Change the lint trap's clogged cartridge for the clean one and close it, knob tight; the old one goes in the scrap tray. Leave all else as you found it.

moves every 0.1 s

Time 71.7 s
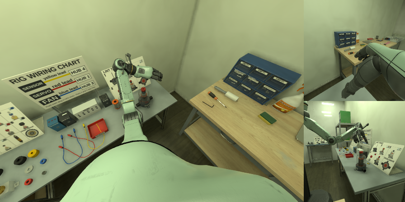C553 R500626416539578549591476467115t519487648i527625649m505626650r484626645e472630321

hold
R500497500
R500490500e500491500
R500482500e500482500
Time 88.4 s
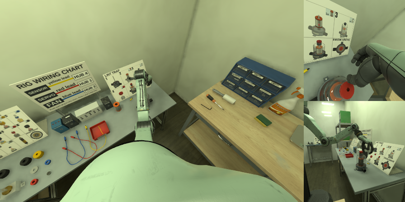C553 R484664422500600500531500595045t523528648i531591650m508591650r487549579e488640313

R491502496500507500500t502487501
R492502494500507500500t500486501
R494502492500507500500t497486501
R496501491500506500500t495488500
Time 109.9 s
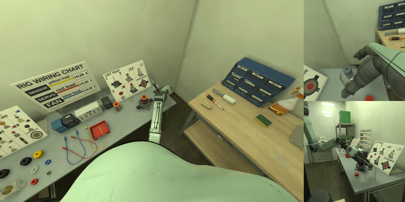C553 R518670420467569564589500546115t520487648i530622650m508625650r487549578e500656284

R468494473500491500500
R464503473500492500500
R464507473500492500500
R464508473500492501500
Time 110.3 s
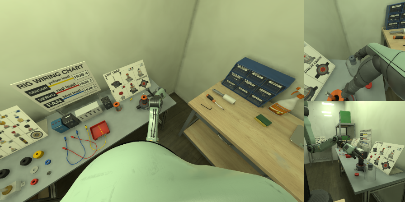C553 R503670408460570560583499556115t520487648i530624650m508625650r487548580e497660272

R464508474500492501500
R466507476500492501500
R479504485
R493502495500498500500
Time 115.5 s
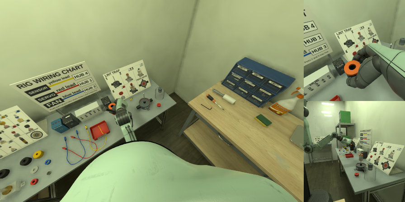C553 R424662363431570520528500596050t519519649i530587650m508589650r487551567e493663253

R460517470500489500500
R460517470500488500500
R459517470500488501500
R459517470500488501500
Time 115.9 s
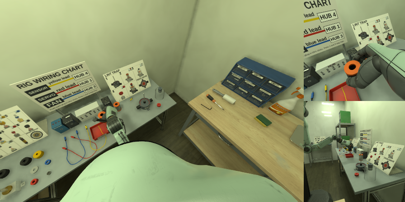C553 R406669349429570508511500599050t519519649i530587650m508589650r487551567e494663250

R459517470499489500500
R460518471499489500500
R464524475500488501500
R472529480500488501500
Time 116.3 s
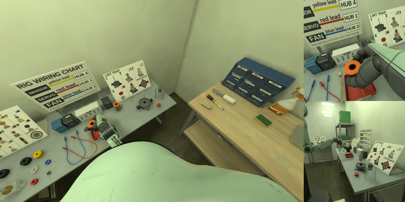C553 R390679337429570495493500600050t519519649i530587650m508589650r487551567e494663250

R485519489
R495506497500497501500
hold
hold
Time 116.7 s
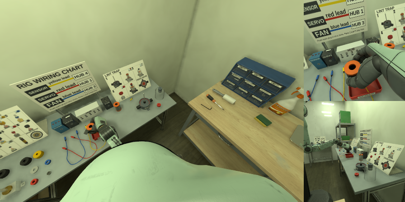C553 R387682335428569492489500599050t519519649i530587650m508589650r487551567e494663250

R500514501499501500500
R500528501
R500529500
R501522500
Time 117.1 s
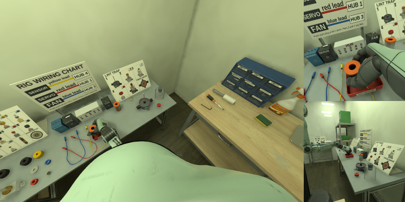C553 R387692335428569492489501599050t519519649i530587650m508589650r487551567e495663249

R501515500
R501510500
hold
R500501500
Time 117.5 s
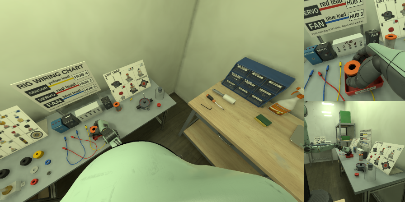C553 R387696335428569492489500599050t519519649i530587650m508589650r487551567e495663249

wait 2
R500501500500499500500t500506499i500497500m500496499
Rt499500500i499500500m500499500
Rt500499500i500501500m500501500
hold
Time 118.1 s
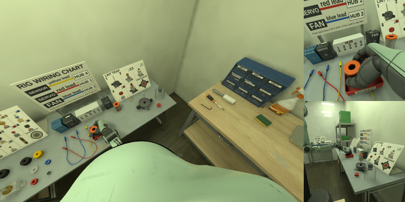C553 R387696335428569492489500599053t519517649i530588650m508590650r487551567e495663249

R501500500t500499500i500501500m500501500
R501498500500501500500i500501500m500502500
R503492500t500495500i500505500m500505500r500500501
R507485500t500493500i500510500m500509500r500498506
R514475502t500491500i500513500m500510500
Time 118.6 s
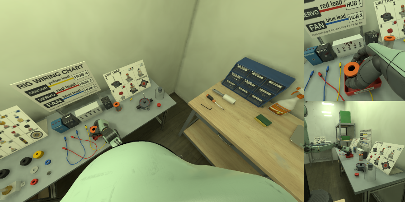C553 R389693335428569492490500599062t519513649i531593650m508596650r487551569e496663248

R519466504500501500500t500491500i500513500m500511500r500499506
R525465512500506500500t500490500i500512500m500511500r500499507
R529470522500510500500t500490500i500511500m500511500
R530482534500512500500m500507499r500499504
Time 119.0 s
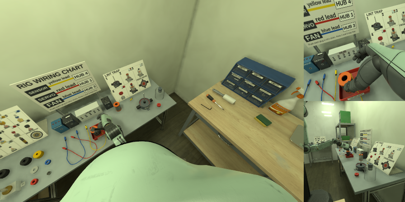C553 R399679341428569498498500600089t519501649i531609650m508610651r487548578e497663246

R529493543500513499500t500498500
R529498546500513499500r500500501
R528498547500512500500
R529498547500513500500
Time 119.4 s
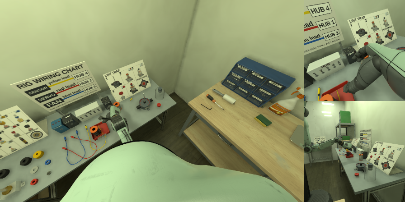C553 R412676360429569511516501599095t519499649i531613650m508613650r487548579e493663252

R529498546500513499500
R529498546501513499500
R528501546501513500500
R524513539500514500500
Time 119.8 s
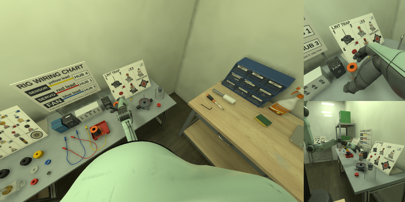C553 R423676378432569522532501595095t519499649i531613650m508613650r487548580e489662261

R518524530500515499500
R510518517501510499500
R503507505
hold
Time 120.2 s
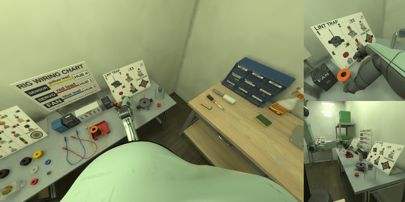C553 R430683389436569533546501589095t519499649i531613650m508613650r487548580e488662264

hold
R490512504i500499500m500498500
R480523508t500504500i500496500m500494500
R478524509t500508500i500492500m500491500
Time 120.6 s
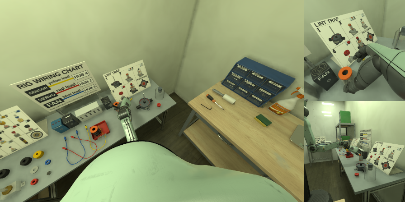C553 R426688391436570533546500589092t519500649i530611650m508611650r487548580e486661266

R481521508t500510500i500490500m500490500
R485519507t500510500i500489500m500489500
R488516506t500510500i500489500m500489500
R494509503t500510500i500489500m500489500
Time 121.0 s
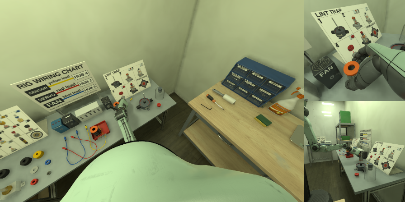C553 R419696394436570533546500589067t519512649i530598650m508597650r487548580e483660271

R498502501t500509500i500489500m500489500
Rt500509500i500489500m500490500
Rt500504500i500495500m500499500
Rt500500499i500499500m500499500
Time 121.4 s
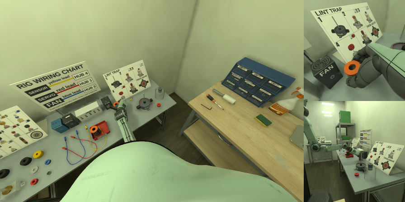C553 R418697395436569533547500588050t519518649i531587650m508589650r487548580e483660271

Rt501505499i500499499m500497499r500500499
Rt501509499i500496499m500494499r500500496
Rt501512499i500495499m499494498
R501497500r500500496
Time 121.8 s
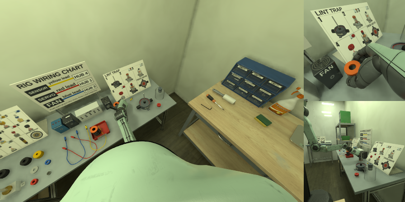C553 R418697395436570533547500588049t520519649i531586650m508589650r487548576e483660271

R506481501500503500500t501512498i499494499m500492498r500500497
R513463502500505500500r500500497
R523459504500505500500r500501497
R532463506500505500500r500501497
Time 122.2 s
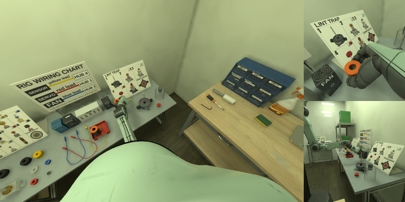C553 R422686395438569536551500586048t520520648i531586650m508588650r487548573e484660270

R536466508500505500500
R537467508500505500500t500512499r500501497
R537467508500505500500
R536466507500505500500
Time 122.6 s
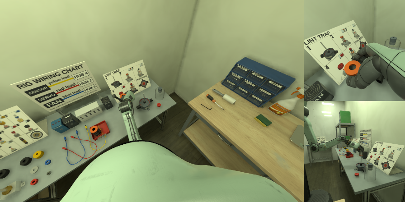C553 R440670399441569542558500582048t519519649i531586650m509588650r487550569e486660271

R536466507500505500500r500501498
R537467507500506500500
R537467507500506499500
R536467507500505499500
